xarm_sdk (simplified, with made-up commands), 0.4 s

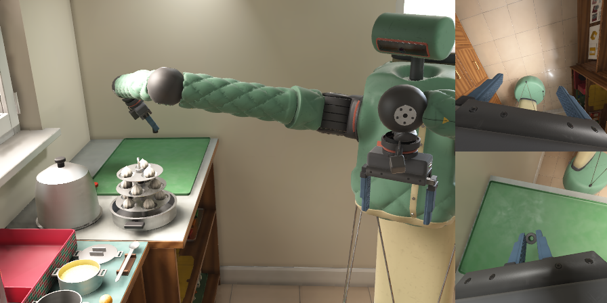R 96 -997 152, -41 29 -86, 58 82 0, 21. L 685 132 322, 0 0 -100, 0 -100 0, 110. Base. Camera 1647 389 830, -77 -52 -36, -54 84 -5
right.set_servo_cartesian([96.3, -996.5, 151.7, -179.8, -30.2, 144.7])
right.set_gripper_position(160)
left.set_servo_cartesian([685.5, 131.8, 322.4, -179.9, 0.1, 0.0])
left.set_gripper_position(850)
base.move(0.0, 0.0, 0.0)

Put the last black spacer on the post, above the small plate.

right.set_servo_cartesian([182.8, -939.6, 176.3, -180.1, -30.4, 144.8])
right.set_gripper_position(10)
left.set_servo_cartesian([685.7, 132.3, 322.4, -179.9, 0.1, 0.0])
